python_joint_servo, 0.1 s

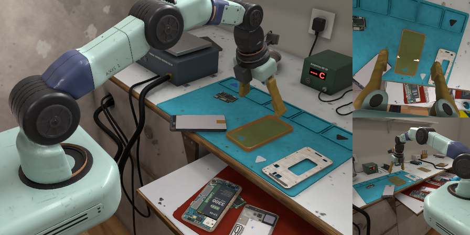R joints 2 58 47 0 55 1, 540 -15 861, 34 -2 -94, -5 -100 0, 100. Torso joints 641. Camera -74 -507 1283, 51 68 -52, 80 -60 -1
arm.servo_j([0.028, 1.005, 0.820, -0.006, 0.966, 0.024])
arm.gripper.move(0.100)
torso.move(0.641)

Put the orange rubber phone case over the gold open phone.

arm.servo_j([0.028, 1.006, 0.806, -0.006, 0.979, 0.023])
torso.move(0.619)
